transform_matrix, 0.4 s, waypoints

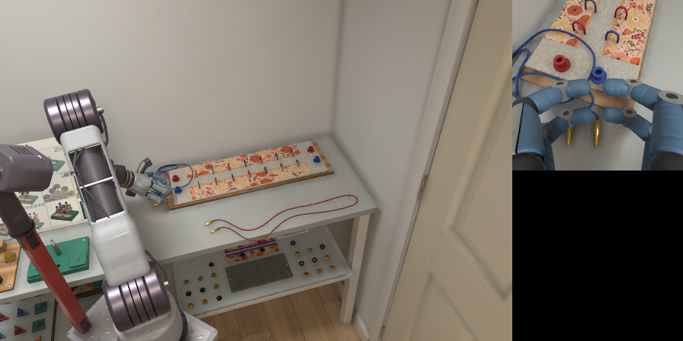R 727 323 52, 64 -31 -70, -41 -91 3, 12, tips 18 -14 131, 18 14 130, -18 14 130, -18 -14 130. Camera -12 -548 1082, 62 41 -66, 51 -86 -5
matrix: 0.648 -0.406 0.645 0.727 -0.268 -0.914 -0.306 0.323 0.713 0.025 -0.701 0.052; gripper: 0.012; thumb: 0.018 -0.014 0.131; index: 0.018 0.014 0.130; middle: -0.018 0.014 0.130; ring: -0.018 -0.014 0.130

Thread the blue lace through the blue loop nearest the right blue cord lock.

matrix: 0.647 -0.402 0.647 0.730 -0.269 -0.915 -0.300 0.327 0.713 0.020 -0.701 0.028; thumb: 0.018 -0.015 0.130; index: 0.018 0.014 0.131; middle: -0.018 0.014 0.131; ring: -0.018 -0.015 0.131
